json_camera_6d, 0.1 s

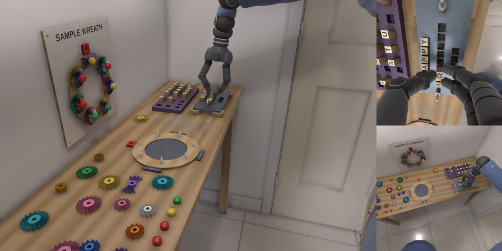R 102 -147 1199, -13 92 37, 95 23 -23, 8, tips 0 -16 176, 15 15 178, -15 14 178. Base. Camera 478, 0 -89 -45
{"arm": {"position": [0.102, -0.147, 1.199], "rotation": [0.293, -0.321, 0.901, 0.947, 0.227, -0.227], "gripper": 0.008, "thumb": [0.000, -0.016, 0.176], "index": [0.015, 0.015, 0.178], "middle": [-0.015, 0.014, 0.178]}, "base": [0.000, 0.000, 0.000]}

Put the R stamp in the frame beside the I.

{"arm": {"position": [0.101, -0.142, 1.200], "rotation": [0.307, -0.331, 0.892, 0.943, 0.232, -0.238], "gripper": 0.000, "thumb": [0.000, -0.011, 0.174], "index": [0.015, 0.012, 0.176], "middle": [-0.015, 0.010, 0.176]}, "base": [0.000, 0.000, 0.000]}
